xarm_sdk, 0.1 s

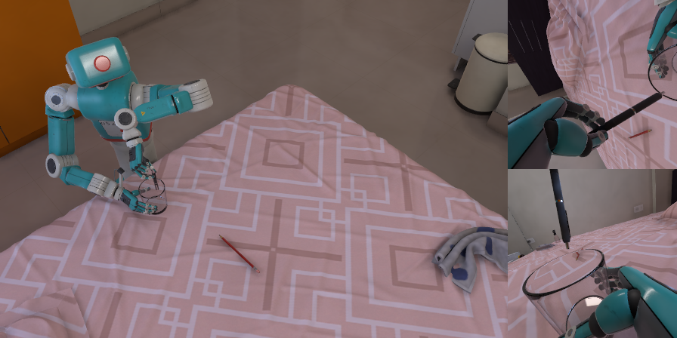R 355 152 45, -37 86 -35, 92 40 1, 63, tips 10 -12 80, 14 71 81, 3 70 83, -8 67 80, -18 65 69. L 394 186 208, 13 69 -71, -91 36 19, 4, tips 9 -23 82, 16 -36 83, 4 -37 83, -7 -28 38, -14 -27 34. Camera 1233 499 1181, -66 -2 -75, -3 100 -1
right.set_servo_cartesian([355.3, 151.7, 44.9, 178.7, -69.4, 115.0])
right.set_gripper_position(850)
right.move_thumb(9.7, -12.2, 79.6)
right.move_index(14.0, 70.5, 81.2)
right.move_middle(2.5, 69.7, 82.7)
right.move_ring(-8.4, 66.5, 80.4)
right.move_little(-18.3, 65.3, 69.4)
left.set_servo_cartesian([393.9, 186.0, 207.6, 165.1, 42.5, -122.0])
left.set_gripper_position(53)
left.move_thumb(9.4, -22.6, 82.1)
left.move_index(16.2, -35.7, 82.6)
left.move_middle(3.7, -37.3, 82.8)
left.move_ring(-6.5, -27.5, 37.9)
left.move_little(-14.3, -26.9, 34.5)

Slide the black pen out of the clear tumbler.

right.set_servo_cartesian([355.2, 151.8, 44.9, 178.9, -69.4, 114.8])
right.set_gripper_position(770)
right.move_thumb(10.6, -2.1, 83.0)
right.move_index(13.9, 64.2, 83.0)
right.move_middle(2.5, 67.1, 83.1)
right.move_ring(-8.3, 63.7, 81.1)
right.move_little(-18.3, 65.8, 68.9)
left.set_servo_cartesian([394.9, 186.7, 219.9, 165.0, 42.7, -122.0])
left.set_gripper_position(0)
left.move_thumb(9.2, -32.5, 79.0)
left.move_index(14.4, -31.8, 80.7)
left.move_middle(3.4, -32.3, 80.8)
left.move_ring(-6.6, -27.6, 37.7)
left.move_little(-14.1, -26.9, 34.4)
